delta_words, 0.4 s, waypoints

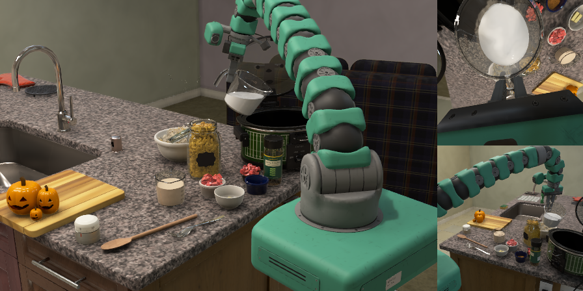R 33 451 1855, -23 97 7, -6 6 -100, 15. Camera 763, 0 35 94, 100 1 0

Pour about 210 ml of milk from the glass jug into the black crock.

R right 78 down 32 away 29 tipaway 1 ccw 12 tipleft 2 close 8
